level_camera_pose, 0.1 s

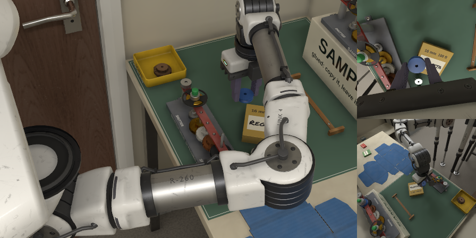R 158 811 830, 2 100 0, 93 -2 37, 37. Base. Camera 908, 1 74 68, 100 -1 0
R539703457502600500593498537037 B500500500

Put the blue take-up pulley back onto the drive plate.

R534697446501600500593499537028
